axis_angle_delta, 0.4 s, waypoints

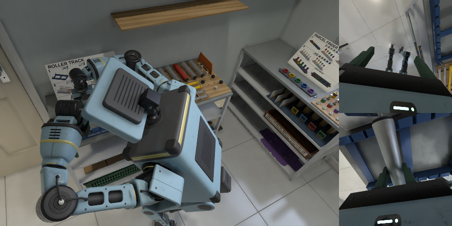R 584 -219 899, -1 0 -100, -80 -60 1, 37. L 413 128 1066, 0 0 -100, 0 -100 0, 110. Base. Camera 10 586 1880, 7 -66 -75, -98 -18 7

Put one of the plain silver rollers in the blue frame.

right position: 8.8 8.3 -2.0; rotation: -0.04 -1.00 0.07 0.5; gripper: 2.6
left position: 0.0 0.0 0.0
base: 0.0 0.0 0.0
